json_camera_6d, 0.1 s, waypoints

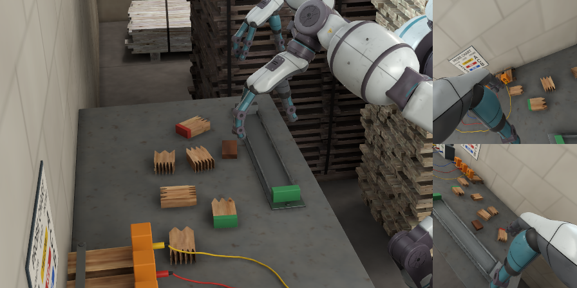R 137 -286 2076, 2 88 48, -89 23 -40, 119, tips 21 -14 152, 30 130 154, 6 130 155. L 113 -50 1545, 2 88 48, 89 -23 40, 119, tips 22 14 152, 30 -130 154, 6 -130 154. Base. Camera 985, -2 -88 -48
{"right": {"position": [0.137, -0.286, 2.076], "rotation": [0.460, 0.417, -0.784, -0.888, 0.233, -0.396], "gripper": 0.119, "thumb": [0.021, -0.014, 0.152], "index": [0.030, 0.130, 0.154], "middle": [0.006, 0.130, 0.155]}, "left": {"position": [0.113, -0.050, 1.545], "rotation": [-0.460, -0.417, 0.784, 0.888, -0.234, 0.396], "gripper": 0.119, "thumb": [0.022, 0.014, 0.152], "index": [0.030, -0.130, 0.154], "middle": [0.006, -0.130, 0.154]}, "base": [0.000, 0.000, 0.000]}

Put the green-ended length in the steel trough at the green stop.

{"right": {"position": [0.137, -0.286, 2.075], "rotation": [0.460, 0.418, -0.784, -0.888, 0.234, -0.396], "gripper": 0.119, "thumb": [0.021, -0.014, 0.152], "index": [0.030, 0.130, 0.154], "middle": [0.006, 0.130, 0.155]}, "left": {"position": [0.112, -0.050, 1.545], "rotation": [-0.460, -0.418, 0.784, 0.888, -0.234, 0.396], "gripper": 0.119, "thumb": [0.022, 0.014, 0.152], "index": [0.030, -0.130, 0.154], "middle": [0.006, -0.130, 0.154]}, "base": [-0.006, -0.027, 0.000]}
